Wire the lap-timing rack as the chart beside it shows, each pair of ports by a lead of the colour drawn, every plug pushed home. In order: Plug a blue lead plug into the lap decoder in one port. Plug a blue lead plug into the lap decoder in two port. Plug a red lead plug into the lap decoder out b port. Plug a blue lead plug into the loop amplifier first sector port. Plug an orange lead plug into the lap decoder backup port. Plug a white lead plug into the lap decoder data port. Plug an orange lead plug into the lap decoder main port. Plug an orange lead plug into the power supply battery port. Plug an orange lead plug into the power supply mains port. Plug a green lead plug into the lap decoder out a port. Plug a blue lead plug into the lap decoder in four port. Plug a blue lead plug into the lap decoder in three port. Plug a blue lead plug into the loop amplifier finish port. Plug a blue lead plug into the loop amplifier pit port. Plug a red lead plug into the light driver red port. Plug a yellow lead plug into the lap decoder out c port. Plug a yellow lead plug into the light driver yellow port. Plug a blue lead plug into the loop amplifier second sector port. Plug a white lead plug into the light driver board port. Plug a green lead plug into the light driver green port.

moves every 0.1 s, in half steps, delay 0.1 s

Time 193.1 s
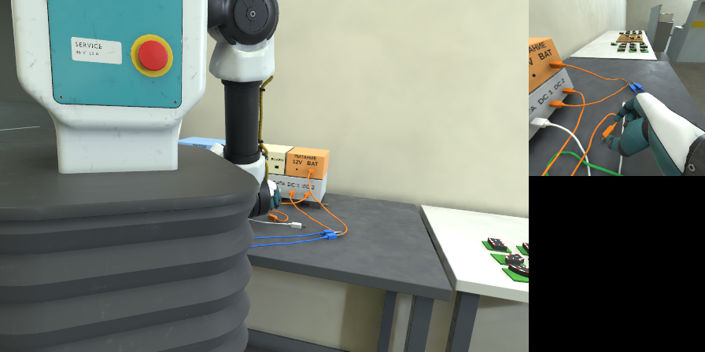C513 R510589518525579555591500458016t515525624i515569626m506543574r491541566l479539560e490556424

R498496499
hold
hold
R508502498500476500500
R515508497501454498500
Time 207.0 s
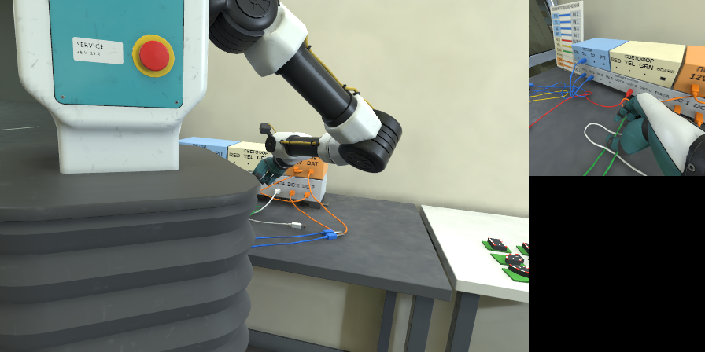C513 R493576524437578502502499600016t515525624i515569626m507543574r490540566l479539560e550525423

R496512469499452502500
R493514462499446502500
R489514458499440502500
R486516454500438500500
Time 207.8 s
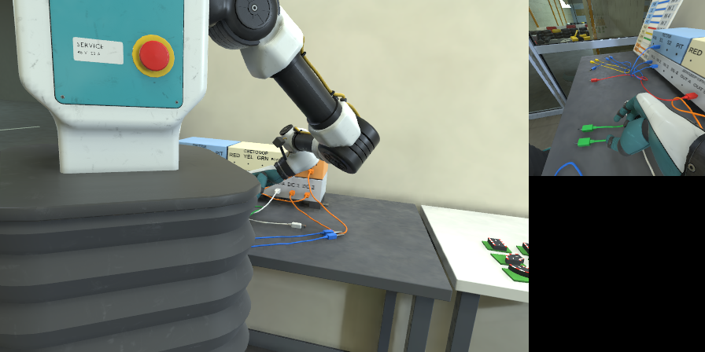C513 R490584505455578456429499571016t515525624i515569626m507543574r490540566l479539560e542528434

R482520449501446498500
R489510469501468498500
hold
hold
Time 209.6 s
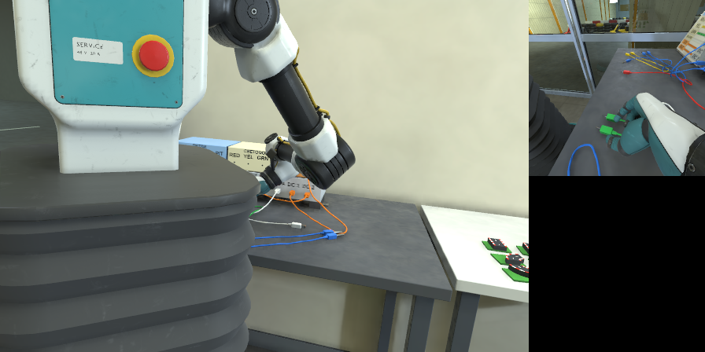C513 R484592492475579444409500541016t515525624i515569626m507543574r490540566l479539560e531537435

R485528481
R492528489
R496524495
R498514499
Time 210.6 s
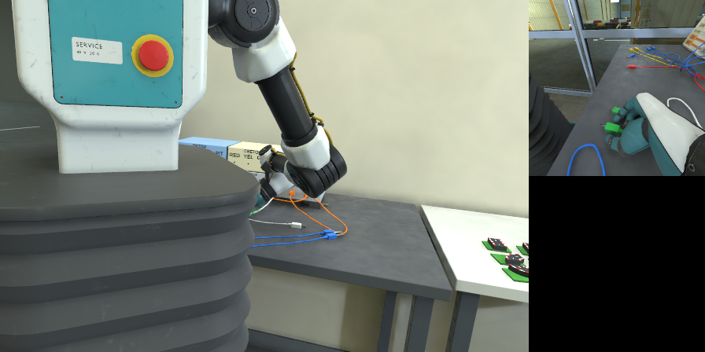C513 R481600488475579444408500540015t516525624i515568626m507543574r490540566l479539560e527541432

Rt499505500i500495500
Rt499505500i500493500
Rt499505500
Rt499505500i501494500
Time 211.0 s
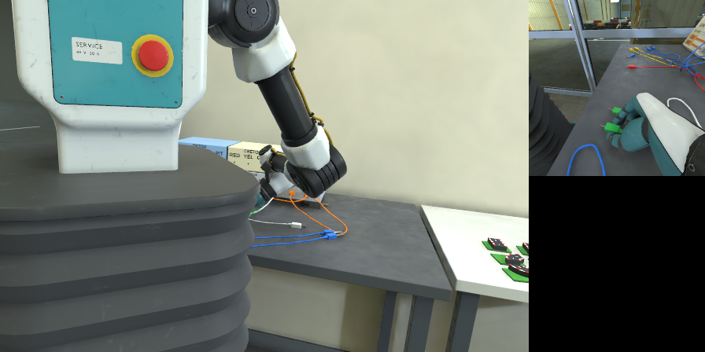C513 R481600488475579444408500540007t516530625i516561626m507543574r490540566l479539560e527541432

Rt499505498i501494498
R499500497t500510497i502489496m500500498r500500497l500500498
Rt500516494i502484493m500500497l501500497
Ri502484494m500500497r500500497
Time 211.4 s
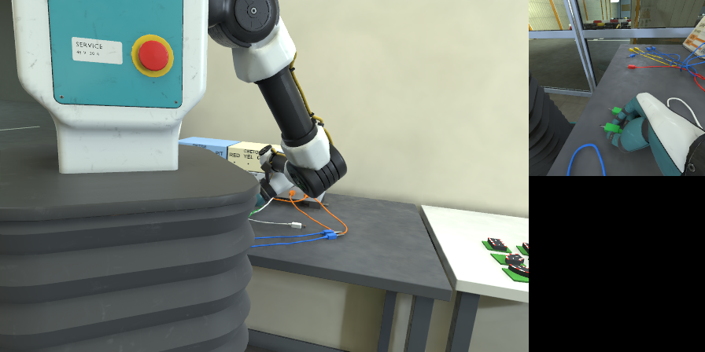C513 R481600488475579444408500540004t516532625i516558626m507543573r490540565l479539559e527541432

Rt500517495i503484494m500500497r500500497l501501497
Rm500500497r500500497
Rm500500497r500500497l500500498
Rm500500497r500500497l500500498
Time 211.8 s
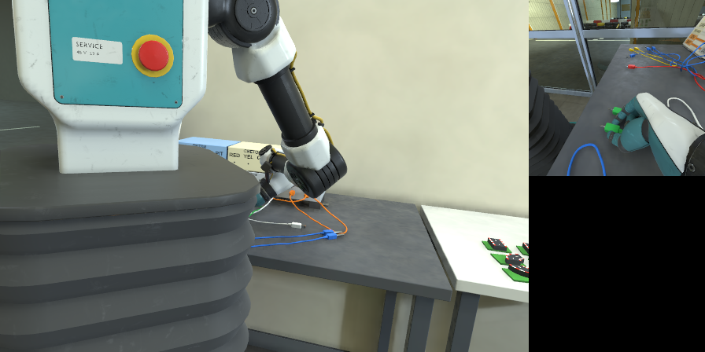C513 R481600488475579444408500540003t516532624i516558626m507544569r490540561l479540555e527541432

Rt501517494i503483493m500500497l500500498
R500480500500508500500t501521492i503479491m500500497r500501497l500501498
R502454501500518500500t501522492i503478491m500500497l500501498
R503446490504532497500t501518494i501482493
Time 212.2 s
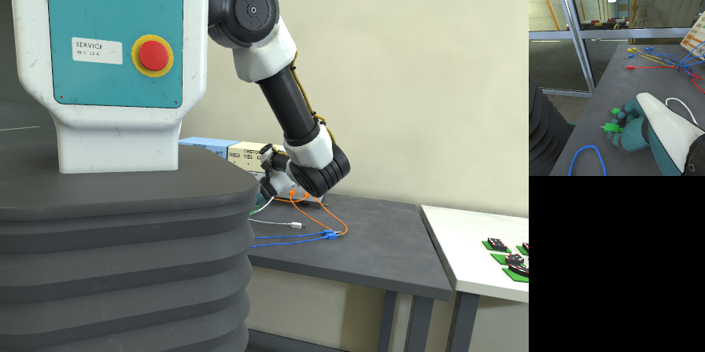C513 R482598489473579444410500543003t516533624i520558626m507544565r490541558l479541552e529541432

R498458474507546495500t503512497i498486495m500501498r500501499l500501499
R496474469507556495500t505514496i498484494
R498482474507560495500t506517495i501482493m500501499r499502499
R499490486506556494500t505520493i503481492
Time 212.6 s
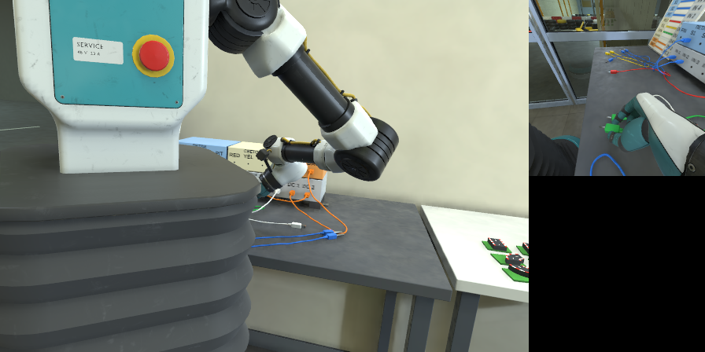C513 R481591486462582457426501567004t515532624i517558626m507544563r490542556l478542551e548528421

R498494495506550494500t503522492i504479491
R499494502506546494500i503478491
R501492507504546493500
R502492513504546493500
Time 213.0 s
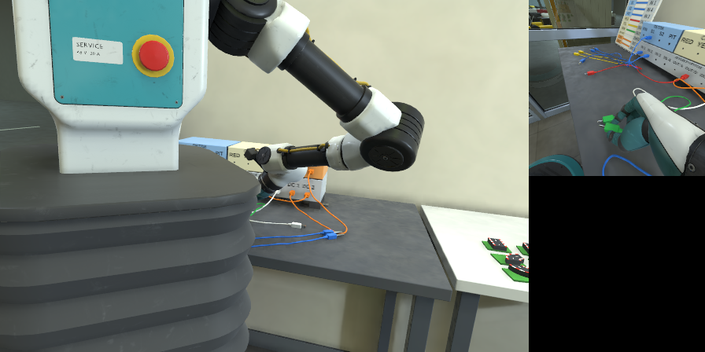C513 R481589485453585478459500591004t517533624i516558626m507545562r490543556l478542551e555521411

R505490521504550493500
R509488530502556492500
R513486539501560494500
R519484544500560496500
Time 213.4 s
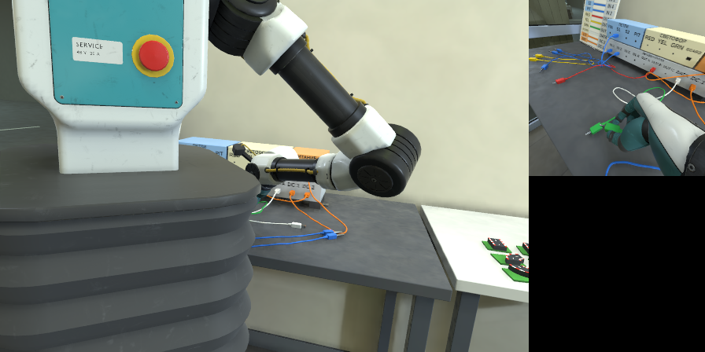C513 R483587489452588495489500599003t517533624i516558626m507545562r490543556l478542551e550530400

R527480551500560500500
R532478554501560503500
R538476557503560506500
R542474557504560509500
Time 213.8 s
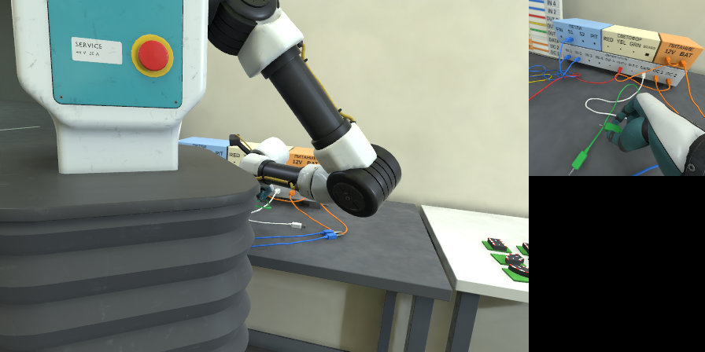C513 R489582501454587518536500593003t517533624i516558626m507545562r490543556l478542551e541538397

R548472558508560511500
R550470559511560513500
R538478543509546509500
R518488521
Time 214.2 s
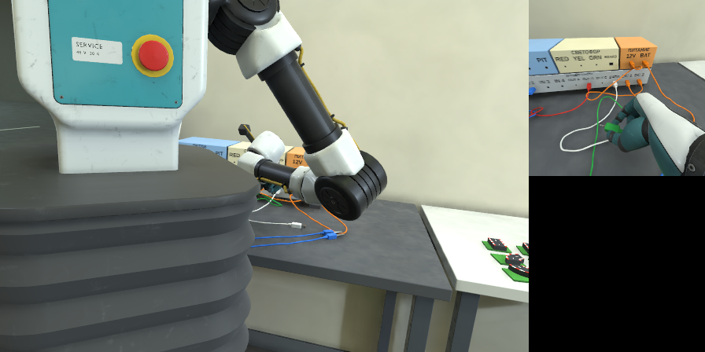C513 R498577512457582539567500574003t517533624i516558626m507545562r490543556l478542551e537542402

Rt501518493i503481492
R497498501500502500500t501512496i502487495
Rt501510497i502489496
hold
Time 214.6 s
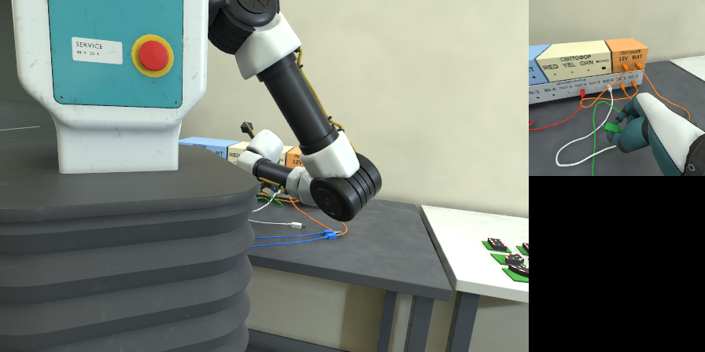C513 R501576515460580544574500567004t517532624i516558626m507545562r490543556l478542551e535543404

B501501500
B506505497
B514512493
B524520488
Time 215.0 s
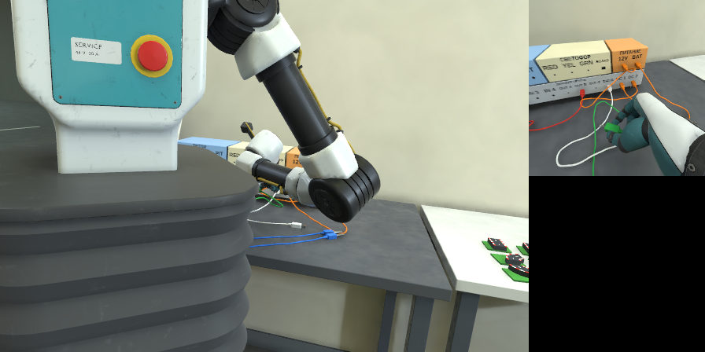C513 R501576515460580545575500566004t517532624i516558626m507545562r490543556l478542551e534543404

B534527484
B542534480
B546538477
B550540475
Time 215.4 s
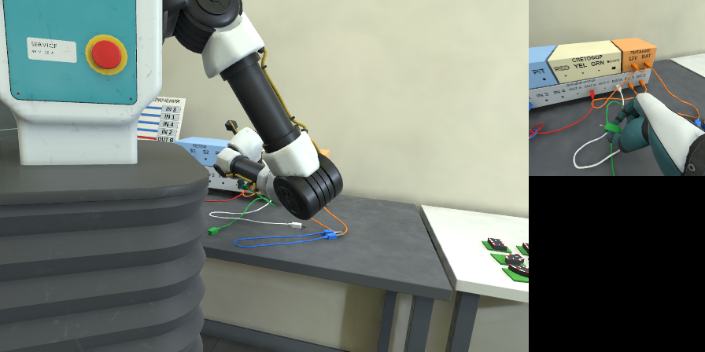C513 R489576522463580547578500562004t517532624i516558626m507545562r490543556l478542551e519544408

B550540475
B550540475
B546537478
R500498500 B541533480
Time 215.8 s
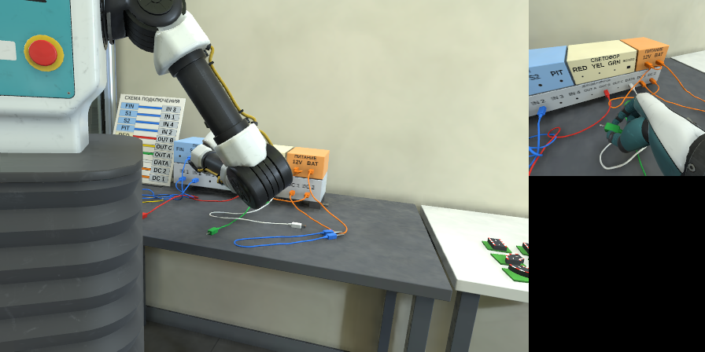C513 R476576531466580549583500556004t517532624i516558626m507545562r490543556l478542551e498543415

B533527483
B524520488
B515512493
hold
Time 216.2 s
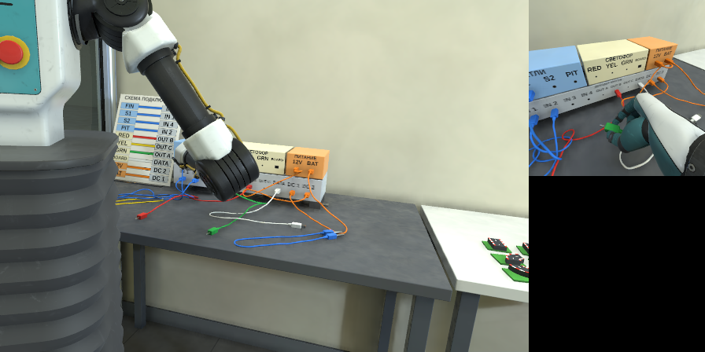C513 R467576538469580550585500553004t517532624i516558626m507545562r490543556l478542551e484543421

hold
hold
hold
hold
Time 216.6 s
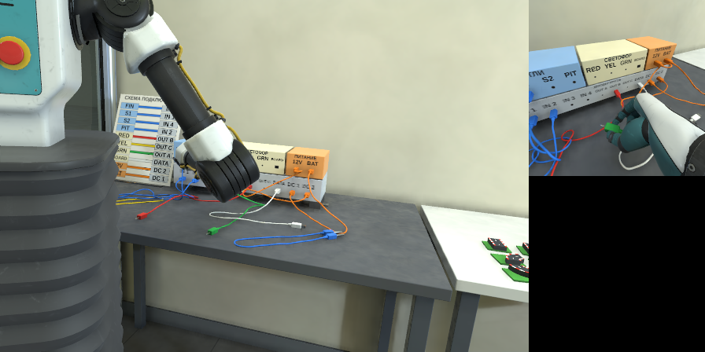C513 R469576538468580551585500553004t517532624i516558626m507545562r490543556l478542551e483543422

hold
hold
hold
hold
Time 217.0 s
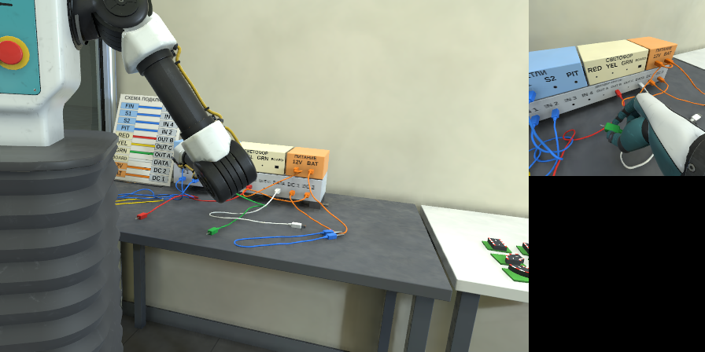C513 R467576538469580551585500553004t517532624i516558626m507545562r490543556l478542551e482543422

hold
R508498511500526500500
R515500522498550499500
R514502533498560499500t500512497i502488496
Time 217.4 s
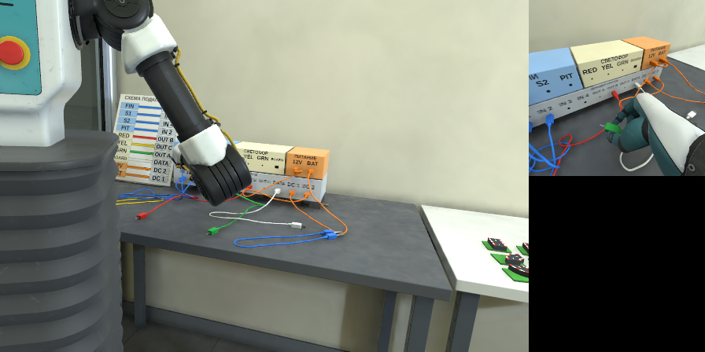C513 R469576538472580553588500547004t517532624i516558626m507545562r490543556l478542551e479545423

R511502538499562497500t500514496i502486495
R511504540500562500500t500516495i502484494
R510506541500562500500t501518494i503482493
R512514545498556499500t502520493i504480492
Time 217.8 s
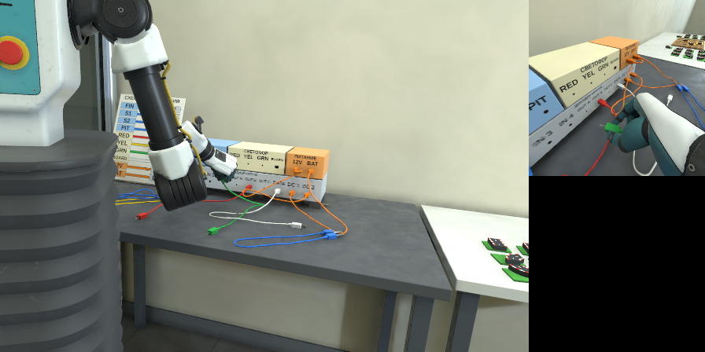C513 R473577546497580559600500505004t516532624i516558626m507545562r490543556l478542551e458555438

R511524551498550499500t502522492i504478491
R514536555498530499500t501519493i502481492
R514542555t502521493i500479491
R512528533t503522492i503478490
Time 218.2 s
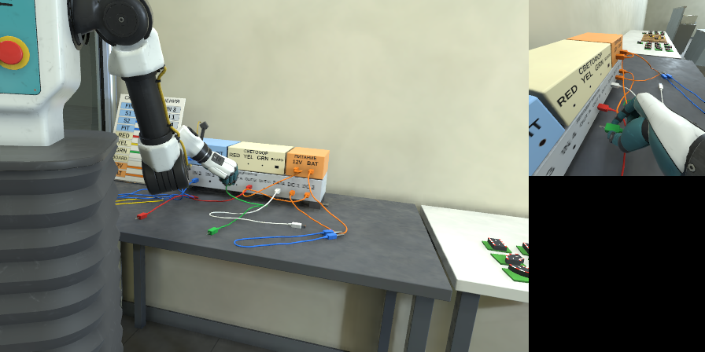C513 R478584558517581556596500471004t515533624i516558626m507545562r490543556l478542551e446553457

R503508511503500499500i504478491
Rt504522492i501478490
Rt504515495i501484494
Rt503510497i502490496
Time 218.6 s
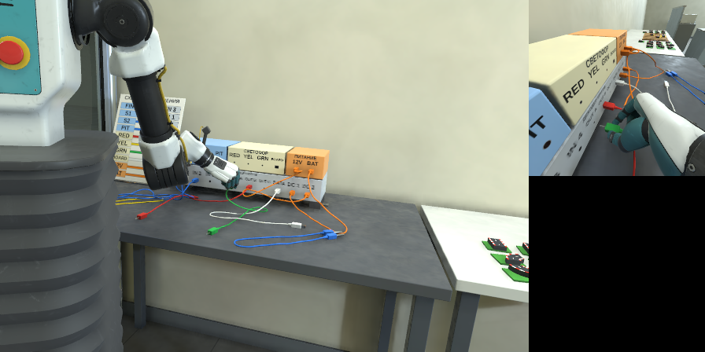C513 R479587561517581557596500471004t516533624i516558626m507545562r490543556l478542551e445551461

hold
Rt500511497
R500496500t500510497
R502500505503504499500
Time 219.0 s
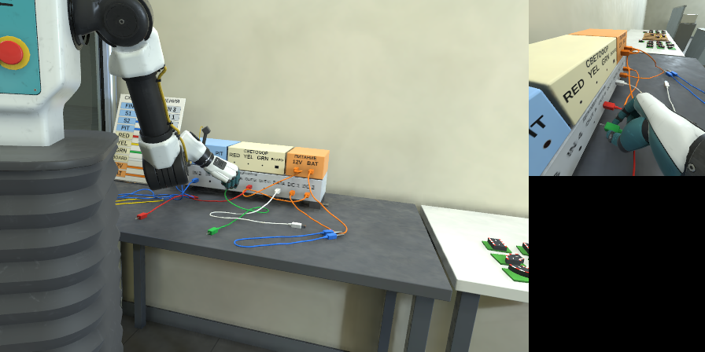C513 R479587561517581557596500471004t518532624i516558625m507545562r490543556l478542551e445552461

R504502514505506498500
R503502515503506499500
R502498513
R502498508
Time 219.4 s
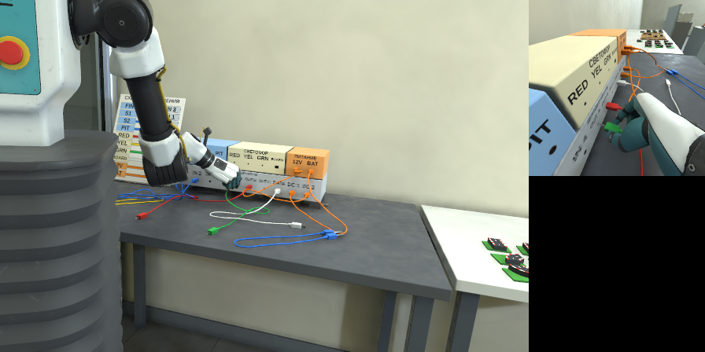C513 R480588564520579557595500468004t518532624i516558625m507545562r490543556l478542551e444550464

R502496505
R502496505500506500500
R502496505501512498500
R502496505501510498500
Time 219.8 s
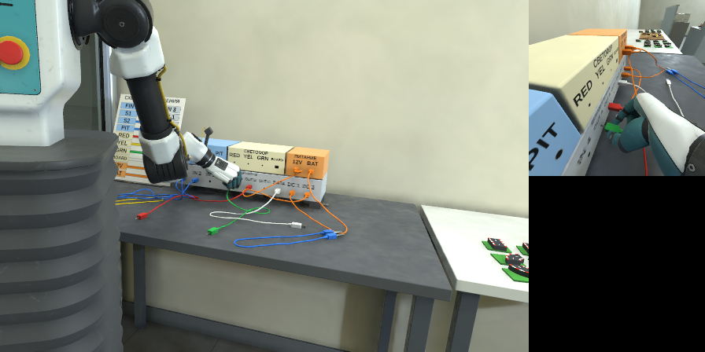C513 R480588565521580557594500465004t516532624i516558625m507545562r490543556l478542551e443549467

Rt502513496i502488496
R499496502t503515495i502485495
Rt504517495i503483494
Rt505521493i504479492
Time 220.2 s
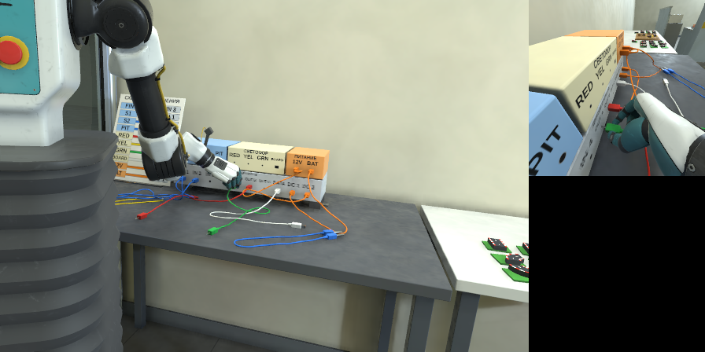C513 R481588566524579556593499462004t515532624i516558625m507545562r490543556l478542551e442548469

R499496502502504501500t506530487i506470485m500500501
R496494503502510501500t505531486i504468483
R495494509500512500500i503467482
R497496510500514500500t507531486i506468483
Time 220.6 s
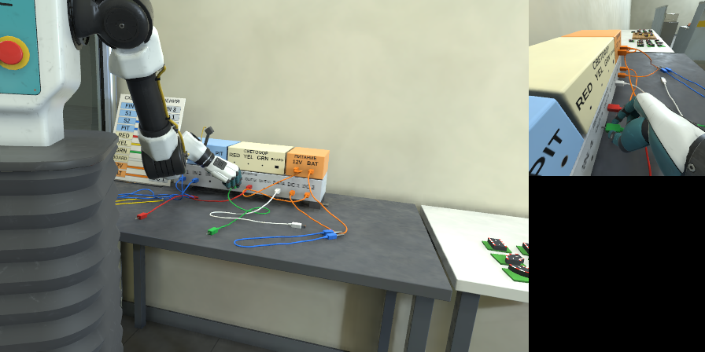C513 R481587566526579555591500458003t514534624i516558626m507545563r490543556l478542551e441547470

R501496512500514500500
R501496512500514500500
R501494514501514498500
R502496517501512498500
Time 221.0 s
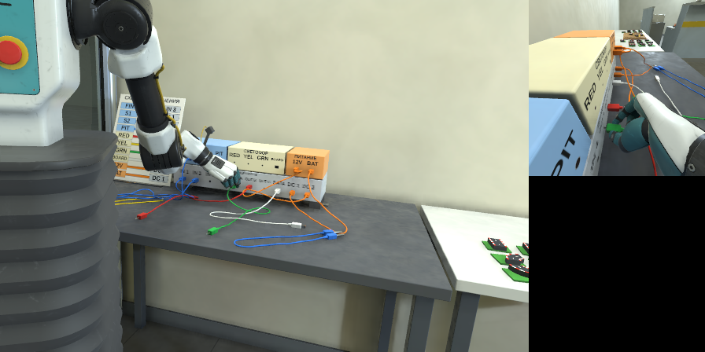C513 R481587567531580552586499449002t513534624i516558626m507545563r490543556l478542551e439544476

R502496517502508501500t511530487m500500499
R502496517
R503496520503504499500
R503496520501506498500
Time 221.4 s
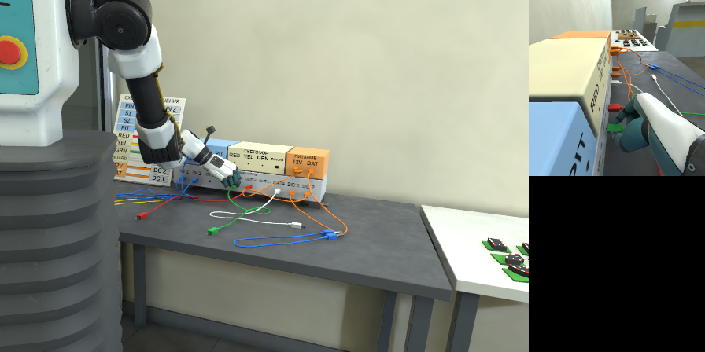C513 R481587569534580550583500445002t511535624i516558626m507545563r490543556l478542551e437541480

Rt513530487i507468484
Rt508530487i507467483
hold
hold
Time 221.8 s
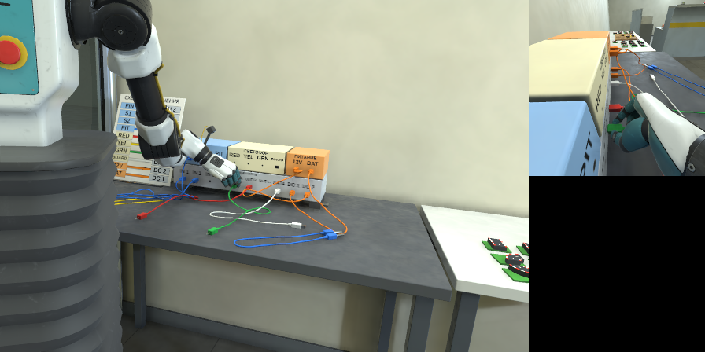C513 R481587569536580549582499442001t510536623i516559626m507545562r490543556l478542551e436539483

R500496504t508523491i505472488
R500498500t503509498i502489497
R500498500502500501500t500499500i500501500
Rt500497500i499503500
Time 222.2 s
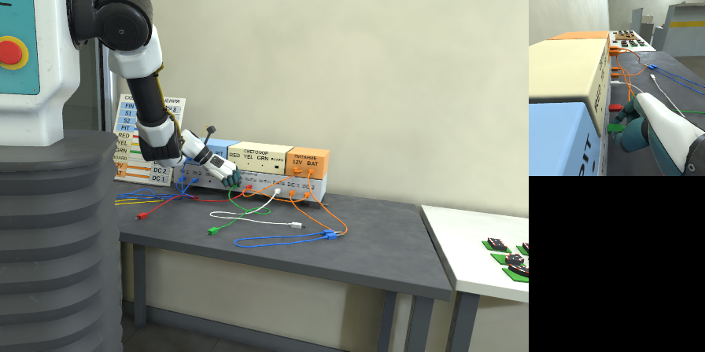C513 R481587569536579549582499442002t509535623i516560626m507545562r490543556l478542551e436539482

Rt500495500i499504499
Rt503490501i499509499m500500502r500499502l500500502
Rt505492501m500499507r500498506l501498505
Rt505496501i500504500m500499505r500499504l500499503
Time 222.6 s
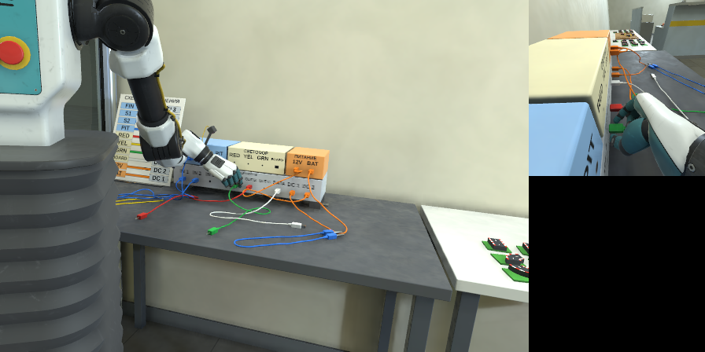C513 R481588570535579549582500442011t510529624i515565626m507545563r490542556l478542552e437539482

R497492494m499499507l501498505
R493470480t505498501m499500505r500500502
R489448462m500500505
R485436451t501500500r500500502l500500502
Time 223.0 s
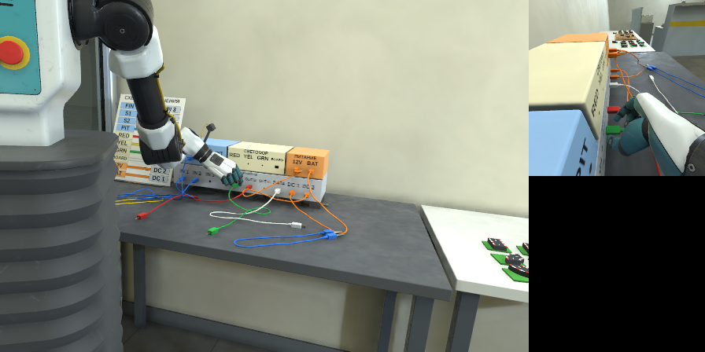C513 R481585568535579550582500442016t514525625i515570626m506543571r490541561l479539557e437541480

R484434449m500500502r500500502
R485434451r500500502
R486440454r500500502
R491462470
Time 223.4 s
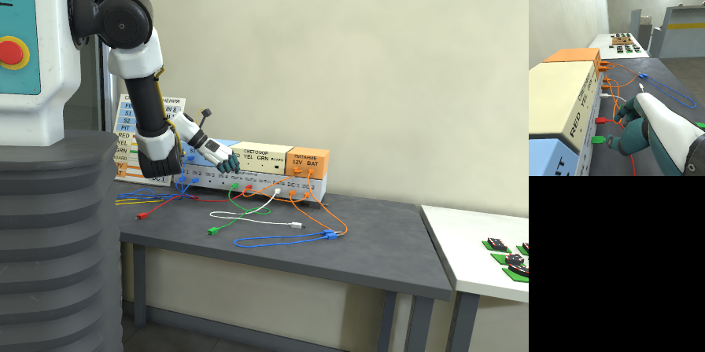C513 R477571557535579550582500442016t515525625i515569626m506543574r490541564l478539559e439547470

Rr500499501
Rr500499501
R500496500
hold
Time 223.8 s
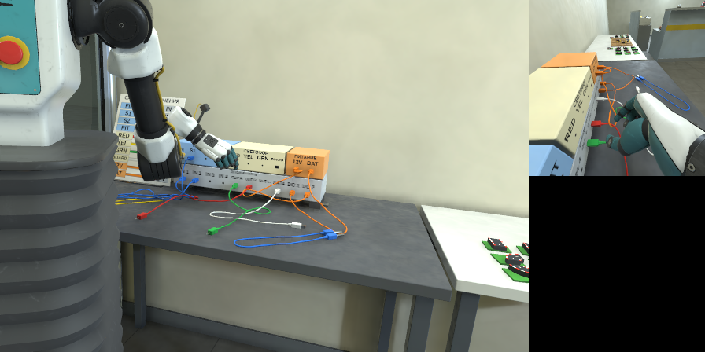C513 R477568555535579550582500442016t515525625i515569626m506543574r490540566l478539559e439549468

hold
hold
R499494497
hold
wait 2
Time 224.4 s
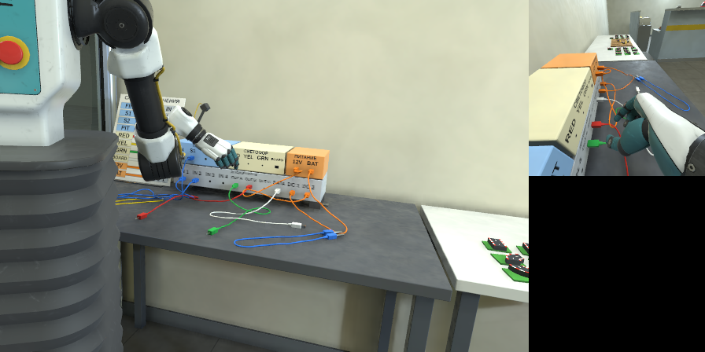C513 R477568555535579550582500442016t515525625i515569626m506543574r490540566l478539559e440549468

B497501495
B489504481
B479509463
B472512450
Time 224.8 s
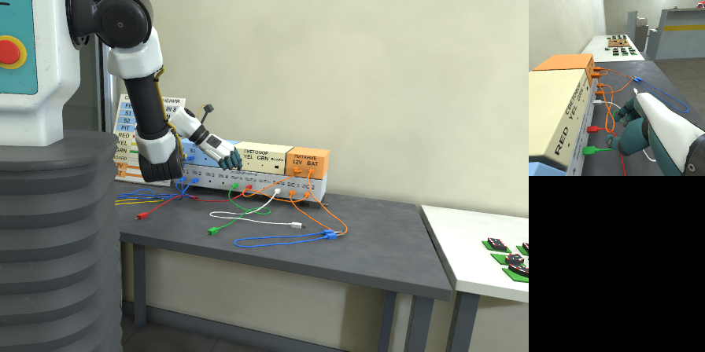C513 R482568550537580548579499439016t515525625i515569626m506543574r490540566l478539559e441549465

B470513448
B475510458
R497500505 B486506475
hold
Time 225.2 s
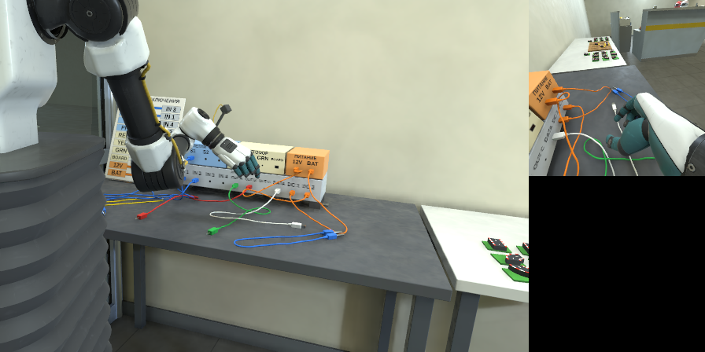C513 R496566521543579544571500429016t515525625i515569626m506543574r490540566l478539559e445549445

hold
hold
hold
hold
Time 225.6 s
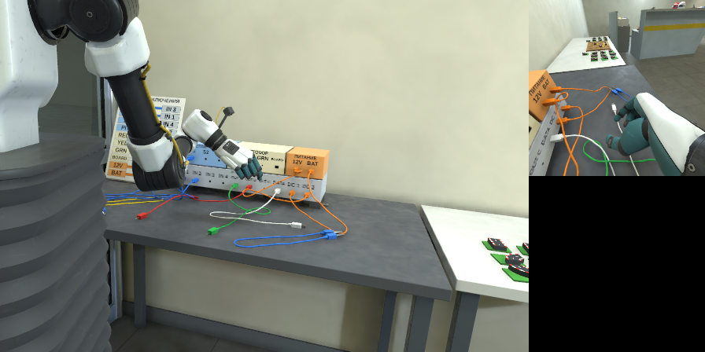C513 R497568523543580542570500429016t515525625i515569626m506543574r490540566l478539559e445548444

hold
hold
hold
hold
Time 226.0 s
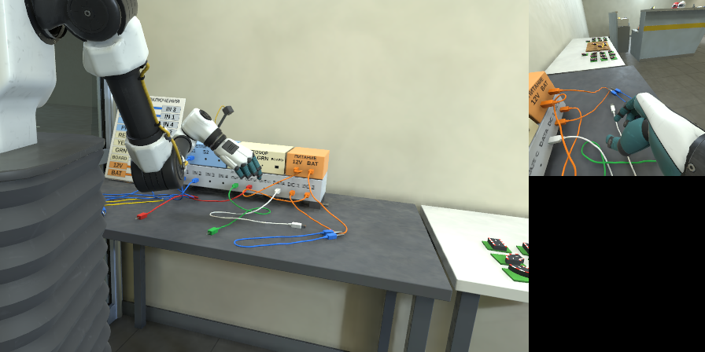C513 R497567522543579543570500429016t515525625i515569626m506543574r490540566l478539559e445549444

hold
R529508472501502498500
R560518444
R576524430500504500500
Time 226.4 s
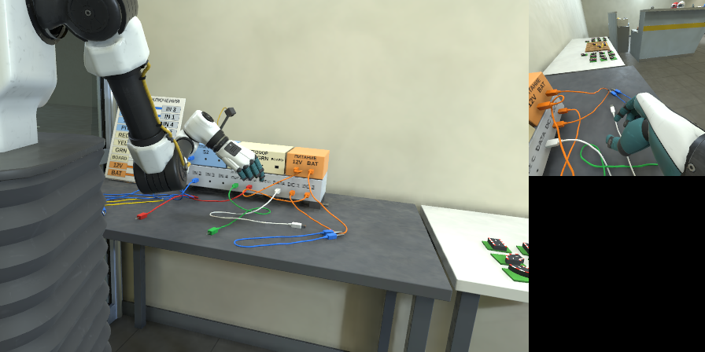C513 R501569519544579542570499428016t515525625i515569626m506543574r490540566l478539559e446549442

R575522436502504501500
R572522438
R569522439500502500500
R570522438500504500500
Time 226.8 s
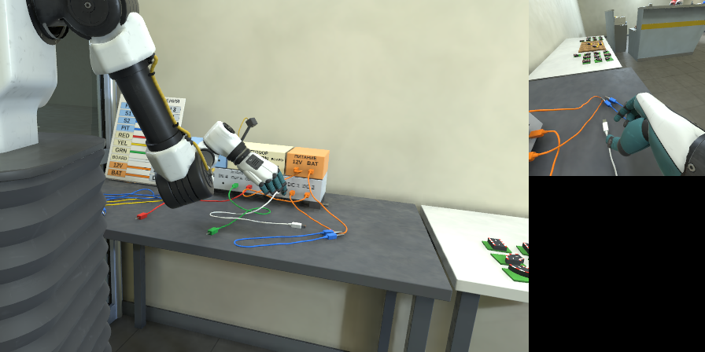C513 R516575505545579542568500427016t515525625i515569626m506543574r490540566l478539559e461550428

R572522438500504500500
R572522438499504497500
R570522442
R564524448500504500500
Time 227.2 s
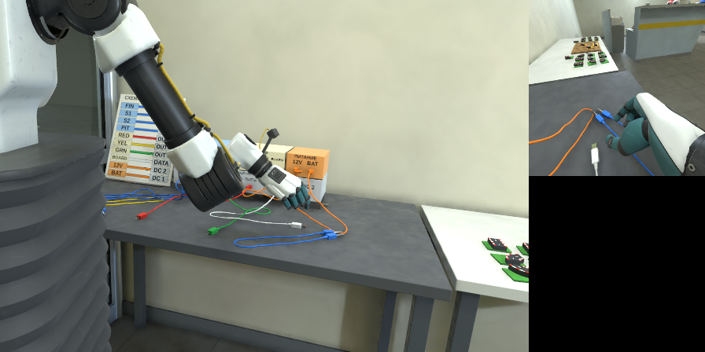C513 R532580492546579541566500425016t515525625i515569626m506543574r490540566l478539559e476546415

R557526458
R540528476500504500500
R525528491
R510518498
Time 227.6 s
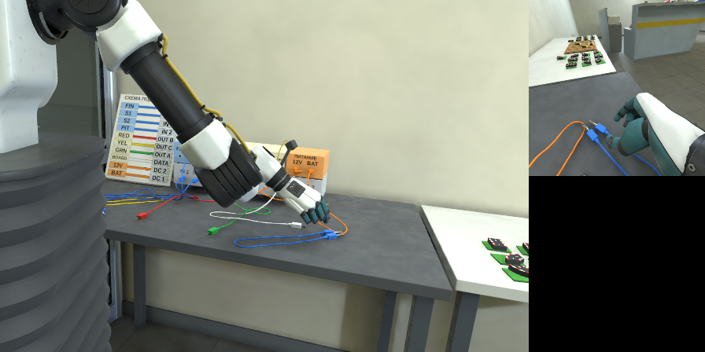C513 R543587485547579540565500424016t515525625i515569626m506543574r490540566l478539559e484540408

R502504501
hold
hold
R497508519500510500500t500502500i500498500
R495518538500518500500t500506499i501494499m500500499r500500499l501500499
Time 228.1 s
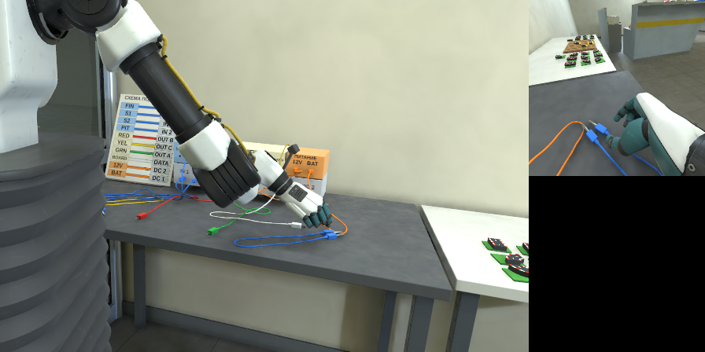C513 R544588485547579540565500424016t515525625i515569626m506543574r490540566l478539559e483541409

R492524548500522500500t500501500i500498500m500501500r501500500l501500500
R492524545498522499500r500500501
R497526530t499499500i499501500m500500501r500500501
R504526514500504500500
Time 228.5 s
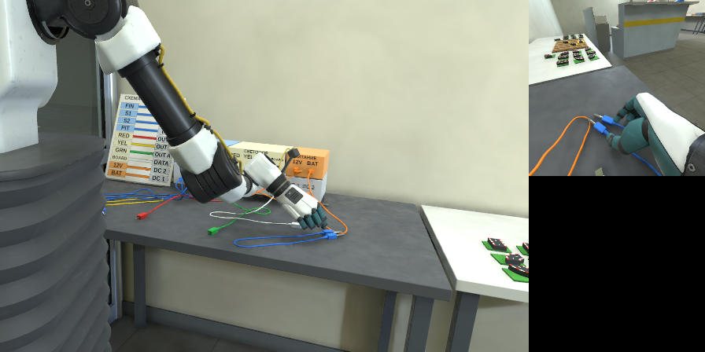C513 R543594493552579532553500415013t515527624i515567626m506544574r490540566l479539559e473545426

R506522501
R505514498
R513506498
R523502499
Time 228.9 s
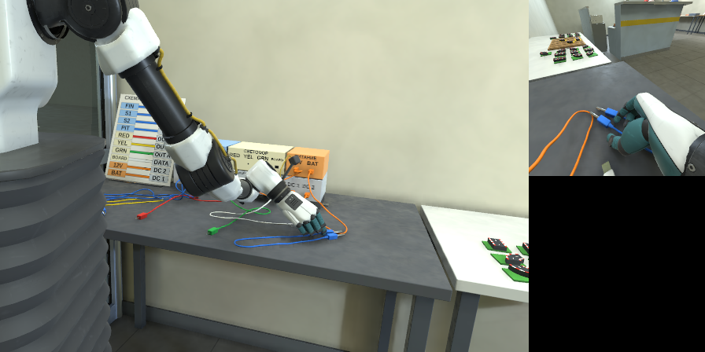C513 R545599495553579531551500414012t515528624i515567625m506543575r490540566l479539559e471544432

R529498502
R527498505
R514498503t500499500
R504498500
